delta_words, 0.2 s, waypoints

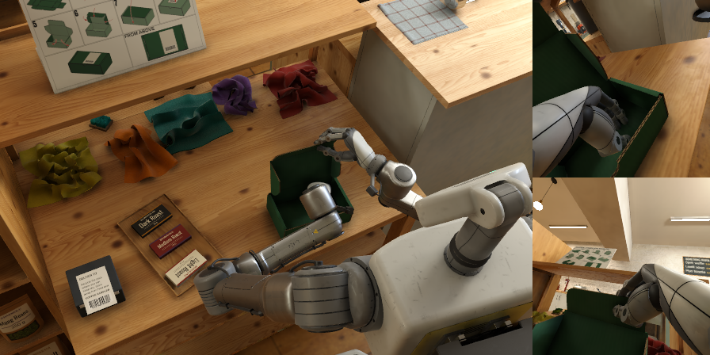R 212 1205 994, -83 46 32, -22 -80 56, 0, tips 18 45 133, 25 61 136, 6 57 134, -12 54 131. L 236 1414 911, 9 100 -3, -9 -2 -100, 19, tips 16 -33 134, 25 -69 135, 6 -67 135, -11 -69 131. Base. Camera 1433, 4 81 59, 100 -5 0

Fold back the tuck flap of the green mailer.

R left 4 down 26 away 9 tipaway 6 tipleft 2t500515494i497482492m500496499r500500500 L down 8 near 1 tipnear 1 open 9t500500500i500501500m501482507r500500500 B500500500
